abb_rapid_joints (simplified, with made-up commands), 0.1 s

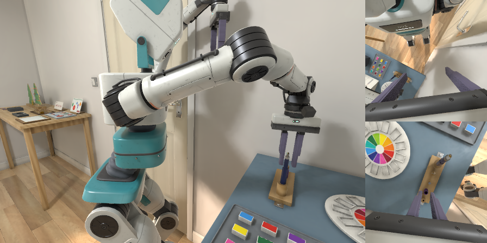R joints 114 20 -126 70 -58 75 153, 567 -168 74, 0 0 -100, -90 43 0, 27. L joints 161 8 -125 58 -22 115 -137, 361 92 463, 0 0 -100, 0 100 0, 128. Torso joints 285. Base. Camera 179 -683 360, 4 97 -25, 100 -4 0
T_ROB_R: MoveAbsJ [114.4,20.2,-126.2,69.6,-58.1,74.8,152.9], v10, fine, tool0;
T_ROB_R: g_MoveTo 26.7;
T_ROB_L: MoveAbsJ [160.8,7.6,-125.1,57.9,-22.1,115.0,-137.1], v10, fine, tool0;
T_ROB_L: g_MoveTo 128.0;
Set_torso [284.6];
Set_base [0.0,0.0,0.0];

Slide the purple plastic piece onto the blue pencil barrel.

T_ROB_R: MoveAbsJ [114.0,20.4,-126.4,69.8,-58.4,74.3,153.1], v20, fine, tool0;
T_ROB_L: MoveAbsJ [160.8,7.6,-125.1,57.8,-22.1,115.1,-137.1], v10, fine, tool0;
Set_base [-0.3,0.1,0.0];
